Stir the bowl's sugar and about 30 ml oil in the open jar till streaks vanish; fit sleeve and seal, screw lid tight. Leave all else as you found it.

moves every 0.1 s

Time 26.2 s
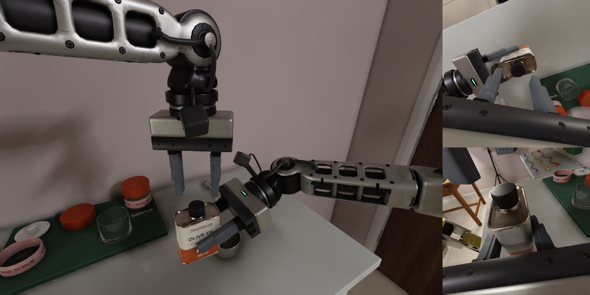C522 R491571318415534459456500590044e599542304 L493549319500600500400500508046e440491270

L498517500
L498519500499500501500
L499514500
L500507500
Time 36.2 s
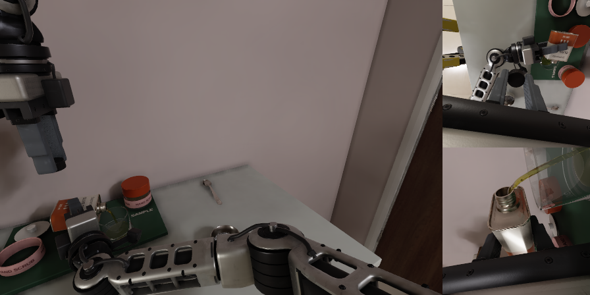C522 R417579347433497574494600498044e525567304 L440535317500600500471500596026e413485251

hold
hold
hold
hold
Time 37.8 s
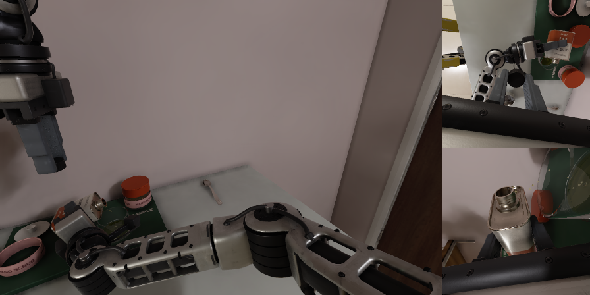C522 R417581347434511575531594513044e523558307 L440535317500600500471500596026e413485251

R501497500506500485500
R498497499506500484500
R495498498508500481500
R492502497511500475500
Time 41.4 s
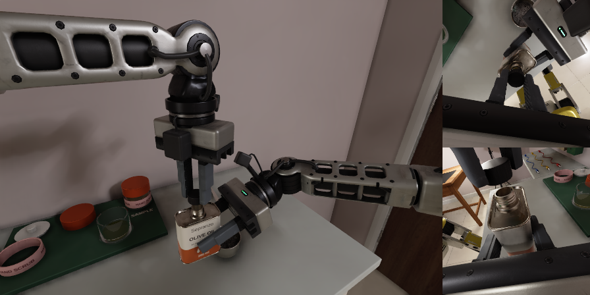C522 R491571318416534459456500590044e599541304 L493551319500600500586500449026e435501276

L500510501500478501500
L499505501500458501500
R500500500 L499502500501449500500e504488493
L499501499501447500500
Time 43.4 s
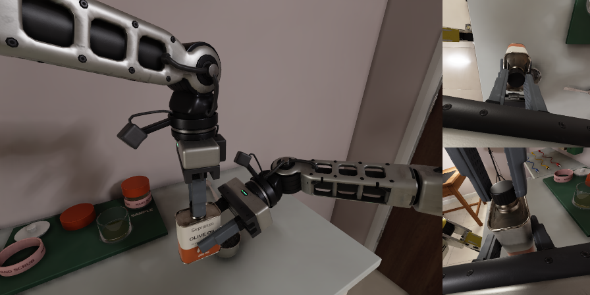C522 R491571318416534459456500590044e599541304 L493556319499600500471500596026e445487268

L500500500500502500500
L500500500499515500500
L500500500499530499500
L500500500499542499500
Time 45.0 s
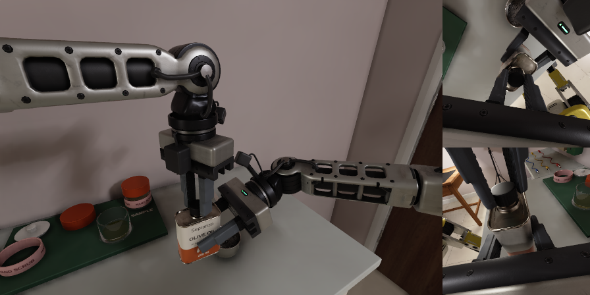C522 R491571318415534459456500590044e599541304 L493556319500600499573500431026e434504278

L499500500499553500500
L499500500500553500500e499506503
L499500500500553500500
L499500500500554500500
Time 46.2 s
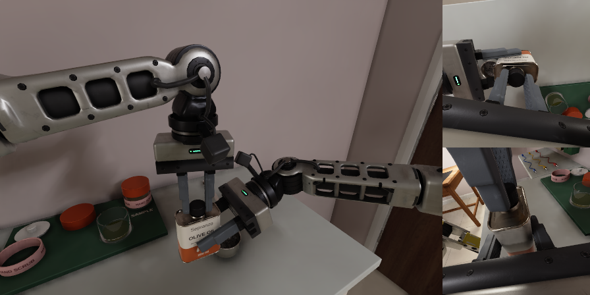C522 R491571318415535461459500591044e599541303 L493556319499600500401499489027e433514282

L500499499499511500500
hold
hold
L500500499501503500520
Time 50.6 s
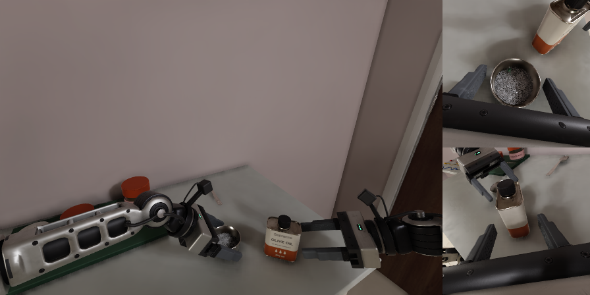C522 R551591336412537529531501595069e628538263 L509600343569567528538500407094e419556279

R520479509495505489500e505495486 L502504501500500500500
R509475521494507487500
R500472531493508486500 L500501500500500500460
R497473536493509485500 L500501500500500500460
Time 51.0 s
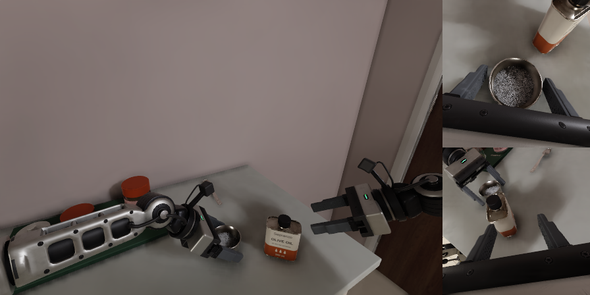C522 R556580344423555532540503592069e628537262 L509601343569567528538500407076e419557279

R498476537493510485500 L500500500500500500460
R500489536494510486500 L500500500500500500490
R502502534495509488500 L500500500500500500490
R502509525496507491500 L500500500500500500490
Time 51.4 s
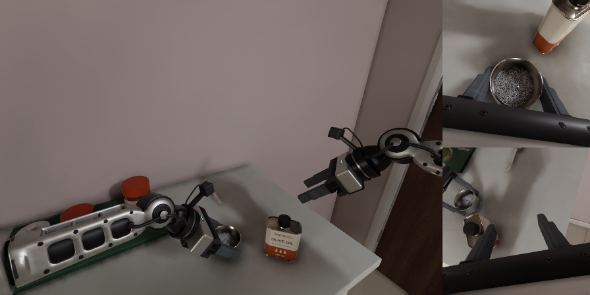C522 R556575360441572535553501585069e622540277 L509601343569567528538500407071e419557279

R502511516498505494500
R502508507499502497500
R501503502
hold
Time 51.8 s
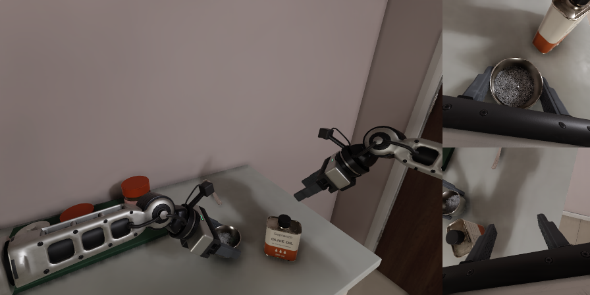C522 R556578364447577536556500583069e620541281 L509601343569567528538500407071e419557279

hold
hold
hold
L500495500
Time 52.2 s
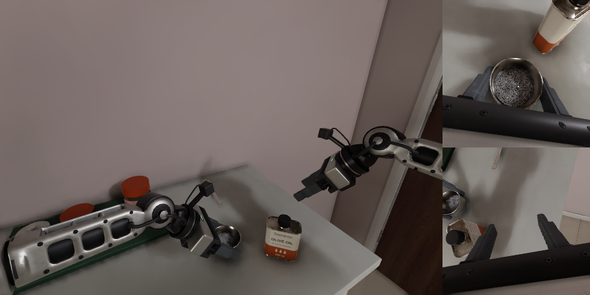C522 R556578364447576536556500583069e620541281 L509601343569567528538500407071e419557279

L498489500500498500500
L493483502498492499500
L485481504496485497500
L477482506493477496500
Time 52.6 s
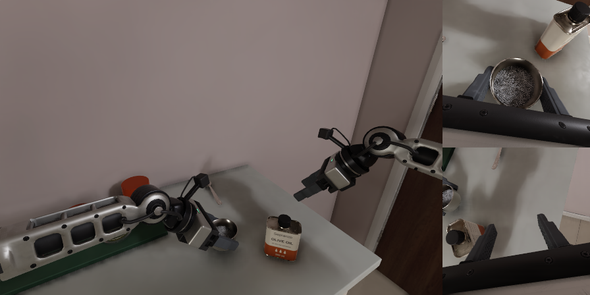C522 R556578364446576536556500583069e620541281 L506595344566567534549496413071e415552278

L470487507491471496500
L466489508490467495500
L465490508490465494500
L465491507490465494500
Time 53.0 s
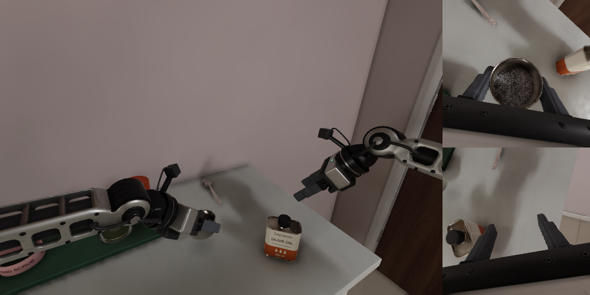C522 R556578364446576536556500583069e620541281 L492590348550569553582482446071e407545275

L464492507490466495500e493492496
L463492507489466495500e495493497
L464492506489465494500e498493499
L464493505490465494500e498493499
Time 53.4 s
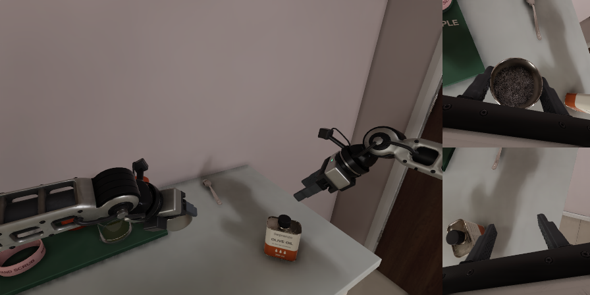C522 R556578364446576536556500583069e620541281 L476586350525575561595470498071e405542273

L464493504490465495500e502492502
L464493503490466495500
L465492503490466495500
L465493503490467495500
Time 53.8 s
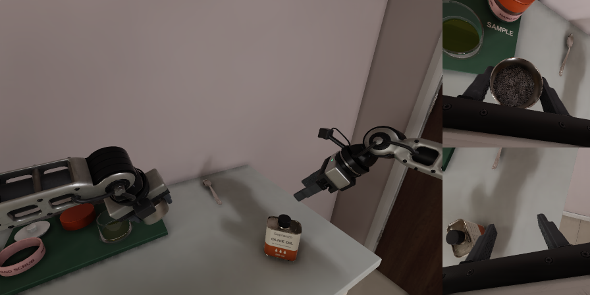C522 R556578364446576536556500583069e620541281 L460583352500583556580466550071e405539274

L468493502491469496500
L476495501493476497500
L485496500496485498500
L493498500498493499500
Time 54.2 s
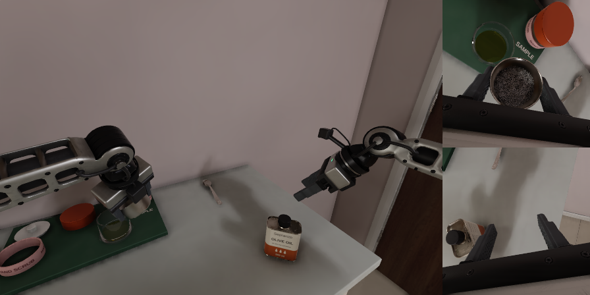C522 R556578364446576536556500583069e620541281 L449581353486589544554470578071e408537275

hold
hold
hold
hold
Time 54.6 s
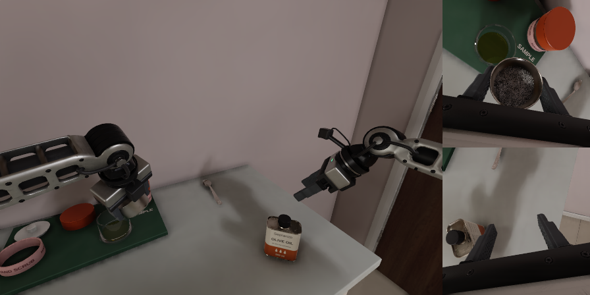C522 R556578364446576536556500583069e620541281 L448580353486589543553470579071e408536275

hold
L499501500500500496500
L498501501500500491500
L497501501500500484500
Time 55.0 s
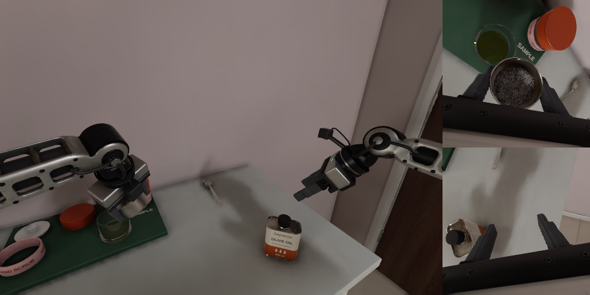C522 R556578364446576536556500583069e620541281 L448581353491590543551467579071e406538274

L496500501499500479500
L496500500499500475500
L497499500499500474500
L497498500499500474500
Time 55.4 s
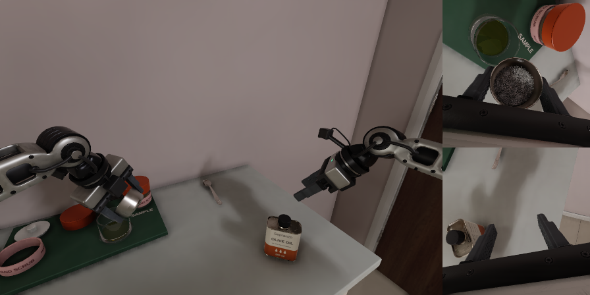C522 R556578364446576536556500583069e620541281 L446581353523588542536452580071e399544268

L496497501499500475500
L496497500499500477500
L497497500499500479500
L498498500499500483500
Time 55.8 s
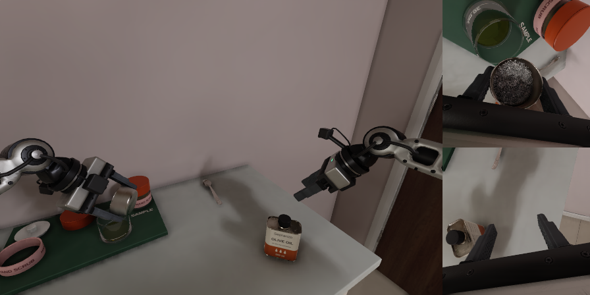C522 R556578364446576536556500583069e620541281 L445580353553575540518444581071e395552263

L498499500499500487500
L498499500500500489500
L498499500500500490500
L498499500500500490500
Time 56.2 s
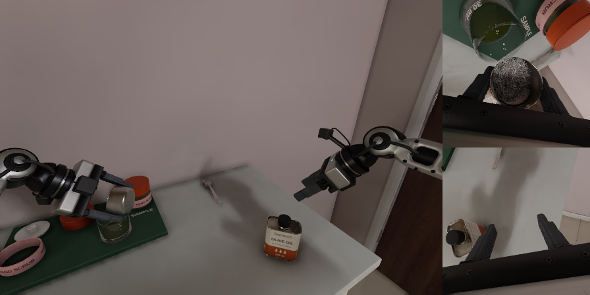C522 R556578364446576536556500583069e620541281 L444579353565564540507442581071e395556261

L499499500499500490500
L498499500499500491500
L498499500500500491500
L498499500500500490500
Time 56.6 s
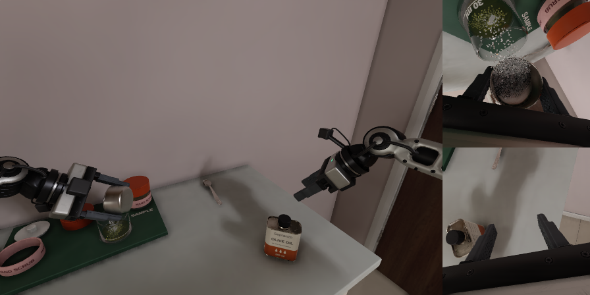C522 R556578364446576536556500583069e620541281 L443579353574555539499443582071e395559260

L498499500500500490500
L498499500499500490500
L498499500499500490500
L498499500500500490500
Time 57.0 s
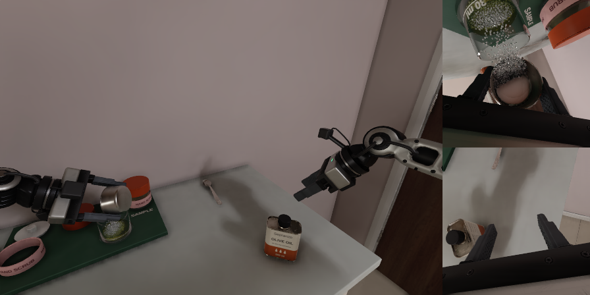C522 R556578364446576536556500583069e620541281 L442578353582543539490444582071e397563260

L498499500500500490500
L498499500500501490500
L498500500499501490500
L497500501499500491500
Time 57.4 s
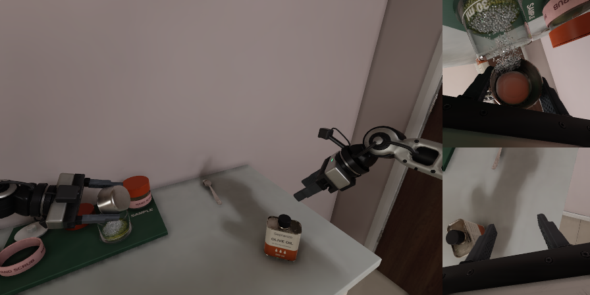C522 R556578364446576536556500583069e620541281 L441578353587530538482447583071e399566261

L497500500500499491500
L498500500500500490500
L498499500500500491500
L498500500499500494500
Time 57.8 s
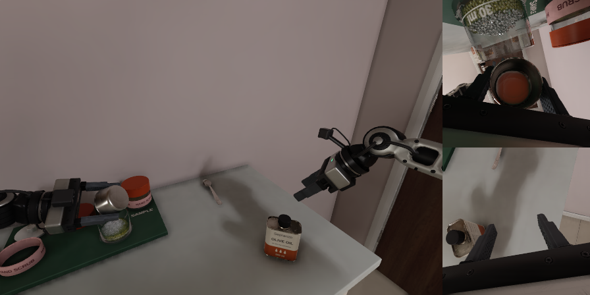C522 R556578364446576536556500583069e620541281 L440578353591518538475450583071e401569261

L499500500499500496500
hold
L500500500
hold
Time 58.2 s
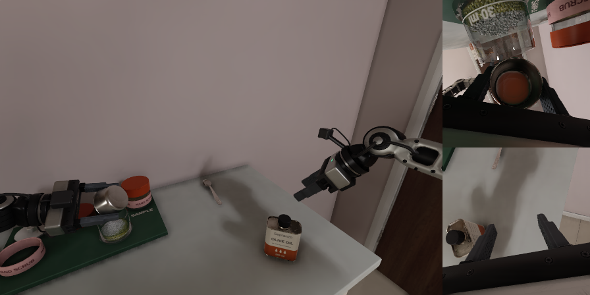C522 R556578364446576536556500583069e620541281 L440578353591515538473452583071e401569261

hold
R493502504499502499500 L501500500501500506500
R484504508498504498500 L504501500501500514500
R471508515497508498500 L507501500501500525500
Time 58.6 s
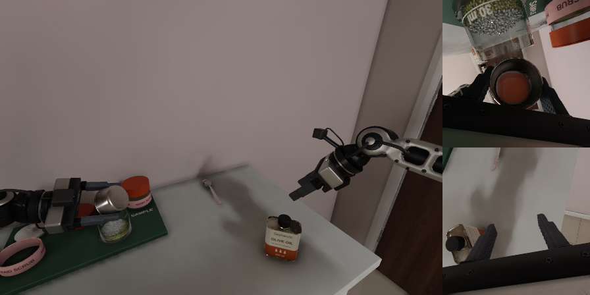C522 R553579366449578536558501581069e618542284 L440578353589523538478449583071e400568261

R461511520496511497500 L508502499501500534500
R455513523496512496500e467501538 L509503499502500540500
R454513523496513496467e462500537 L509505499502500543500
R454512524496513497500 L508505500502500544500
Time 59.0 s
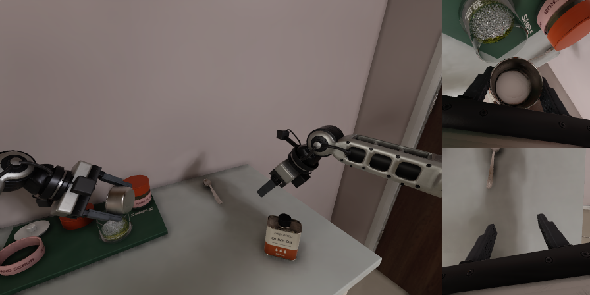C522 R534584376459583539572502570060e604543300 L444580353562568540510443581071e395554262

R454514523496513497500 L508503500503501544500
R454514524497513496500 L513505499507507538500
R454512524498513497500 L521505499512516530500
R454512523498513497500 L531508498516526521500
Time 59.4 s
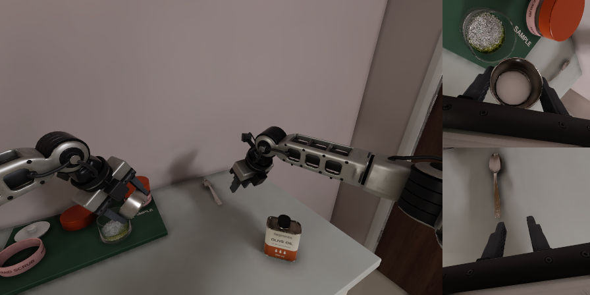C522 R514590386471586541584502554036e581544313 L451582353521587545550451571071e399544268

R458512521498513497500 L540509496518535514500
R468509516499510498500 L545511495519539510500
R480506511499506499500 L546510495519540509500
R491503506500503499500 L546510494519540509500
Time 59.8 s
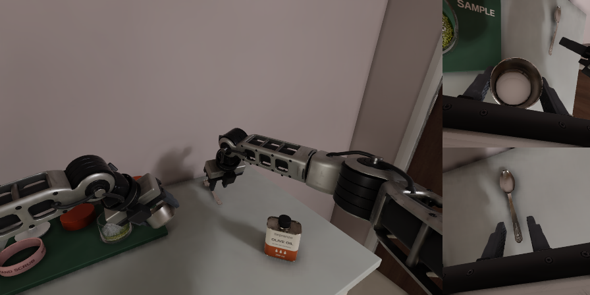C522 R500594393480588542591501541036e560545317 L469586351534577553586451516071e401548269

L546510493519540509500e509508506
L546511492519541510500
L545511492520541510500
L545511491519540510500
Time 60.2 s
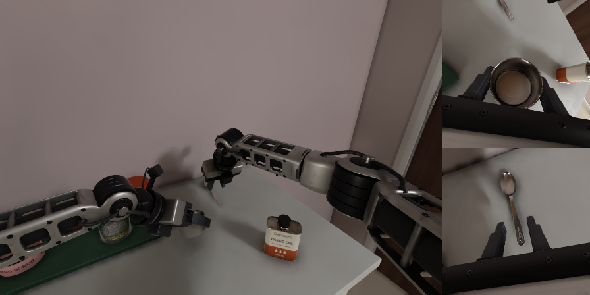C522 R499594394481588543591500541036e558545317 L490591347555569547581469450071e406552273

L544511491519539510500
L539513492517536509500
L531515493515530507500
L520516495510519504500
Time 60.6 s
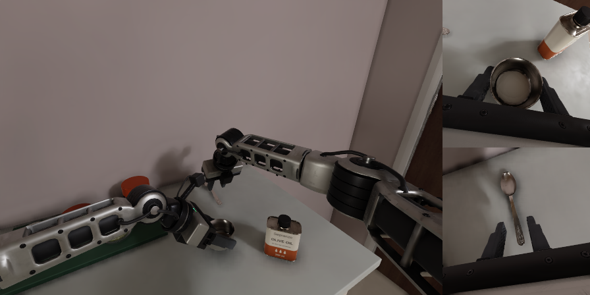C522 R499594394481588543591500541036e559545317 L507597344567567531546495411071e417557278

L510515497505510502500
L503509499
L500504500
L499502500
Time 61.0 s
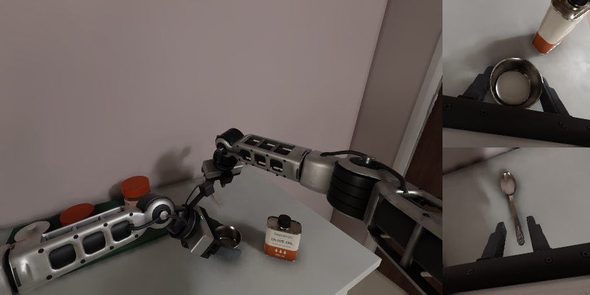C522 R499594394481588543591500541036e559545317 L509601343569567528538500407071e420560278

L499502500500500501524
hold
hold
hold
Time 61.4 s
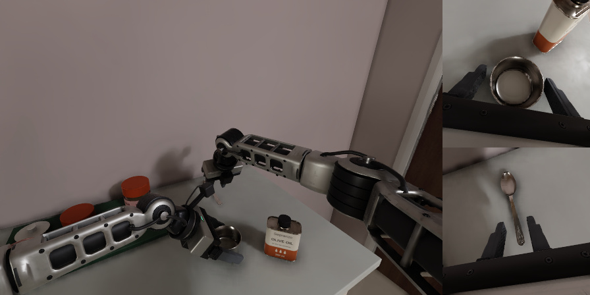C522 R499594394481588543591500541036e559545317 L509602343568567528537500407095e420560278

L500500500
hold
hold
R499506501 L499494499
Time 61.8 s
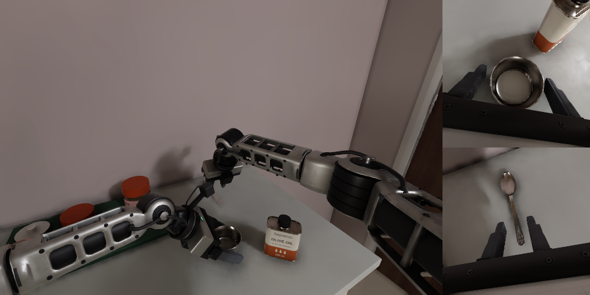C522 R499594394481588543591500541036e559545317 L509602343568567528537500407095e420560278

R498513503 L496488498
R496518504 L491479496
R496519504 L486473492498498501500
R498514502 L477473485496496503500
